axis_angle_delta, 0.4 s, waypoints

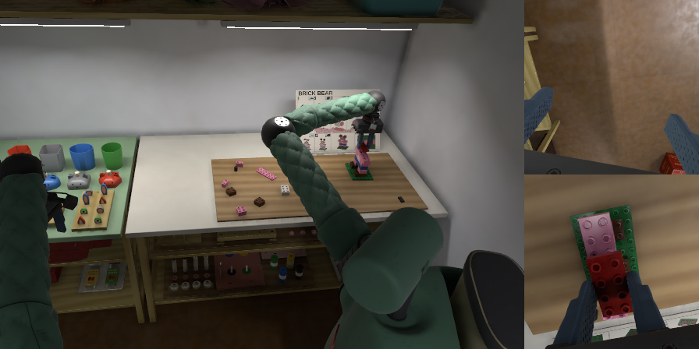R 64 -1037 151, 1 0 -100, 95 32 1, 31. L 864 -52 327, 0 0 -100, 0 100 0, 110. Base. Camera 269 563 1071, 12 -81 -58, -98 -18 6

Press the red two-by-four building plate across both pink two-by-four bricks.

right position: -0.6 -0.1 -1.9; rotation: 0.01 0.14 -0.99 2.9; gripper: 0.0
left position: 0.1 0.0 -0.1
base: 0.0 0.0 0.0
